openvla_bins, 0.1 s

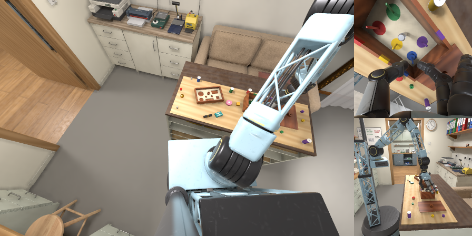R 698 -77 974, 7 40 91, 92 -38 10, 20, tips 0 -23 176, 30 118 163, 0 21 179, -30 118 163. Camera 951, 0 -43 -90

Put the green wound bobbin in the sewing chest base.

128 128 127 128 128 128 40 128 128 128 128 128 128 128 128 128 128 128 128
